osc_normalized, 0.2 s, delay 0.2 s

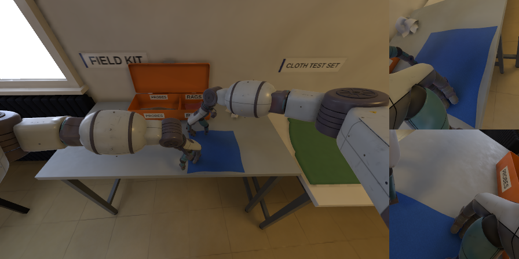R 765 -29 848, -3 -23 -97, 14 96 -24, 50, tips 21 23 153, 30 93 154, 6 94 154. L 561 29 849, -17 17 -97, -71 66 24, 50, tips 21 -23 153, 30 -93 155, 6 -94 155. Base. Head 0 45. Camera 195 0 1447, 71 0 -71, 0 -100 0

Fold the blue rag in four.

[-0.037, 0.117, -0.001, 0.000, 0.000, 0.000, 0.12, 0.000, 0.000, 0.000, 0.000, 0.000, 0.000, 0.000, -0.001, 0.006, -0.038, 0.110, 0.003, 0.000, 0.000, 0.000, 0.15, 0.000, 0.000, 0.000, -0.003, 0.002, -0.007, 0.000, 0.000, 0.000, 0.000, 0.000, 0.000, 0.000, 0.000]
